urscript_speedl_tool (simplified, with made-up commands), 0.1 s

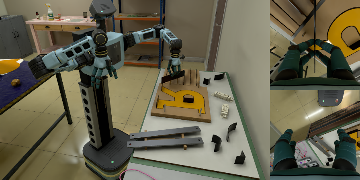R -172 468 916, 0 100 0, 62 0 78, 112, tips 19 -66 131, 19 66 131, -19 66 131, -19 -66 131. L 259 637 1314, -1 100 1, 51 2 -86, 0, tips 19 6 130, 19 -7 131, -19 -7 131, -19 7 130. Base. Camera 794, -2 50 86, 100 3 0

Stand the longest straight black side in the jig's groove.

right: speedl(in_tool([0.000, 0.000, 0.000, 0.00, 0.00, 0.00]), a=5)
right: rq_move(0)
right: set_thumb([0.000, 0.000, 0.000])
right: set_index([0.000, 0.000, 0.000])
right: set_middle([0.000, 0.000, 0.000])
right: set_ring([0.000, 0.000, 0.000])
left: speedl(in_tool([-0.073, 0.205, -0.002, 0.03, 0.04, 0.71]), a=5)
left: rq_move(255)
left: set_thumb([0.000, 0.000, 0.000])
left: set_index([0.000, 0.000, 0.000])
left: set_middle([0.000, 0.000, 0.000])
left: set_ring([0.000, 0.000, 0.000])
set_base([0.000, 0.000, 0.00])
